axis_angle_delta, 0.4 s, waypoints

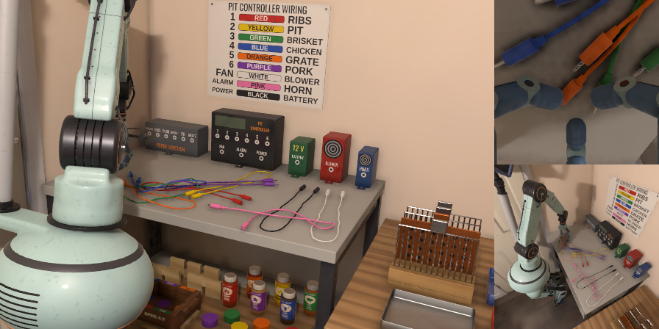R 300 225 28, -10 4 -99, -96 28 11, 27, tips 0 -21 132, 19 11 133, -19 10 132. Base. Camera -883 -749 529, 87 39 -30, 42 -91 4

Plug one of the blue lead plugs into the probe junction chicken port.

position: -0.3 -0.2 -2.7; rotation: 0.32 -0.94 -0.11 0.3; thumb: 0.0 0.0 0.0; index: 0.0 0.0 0.0; middle: 0.0 0.1 0.0
base: 0.0 0.0 0.0
